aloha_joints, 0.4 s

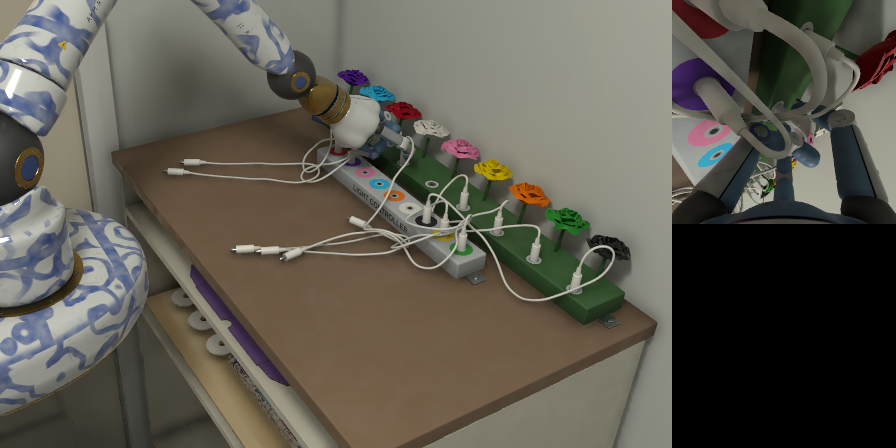R joints -36 49 -29 102 28 -10 10, 704 84 901, 74 -14 -65, 63 -19 76, 28, tips 0 28 101, 16 9 145, -16 10 145. Torso joints 540. Base. Camera -67 -922 1585, 45 70 -55, 85 -52 4
[-0.636, 0.851, -0.507, 1.775, 0.487, -0.182, 0.177, 0.19, 0.000, 0.028, 0.101, 0.016, 0.009, 0.145, -0.016, 0.010, 0.145, 0.540, 0.000, 0.000, 0.000]

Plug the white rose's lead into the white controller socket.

[-0.642, 0.843, -0.510, 1.784, 0.488, -0.183, 0.176, 0.18, 0.000, 0.028, 0.102, 0.015, 0.008, 0.146, -0.015, 0.009, 0.146, 0.540, 0.000, 0.000, 0.000]
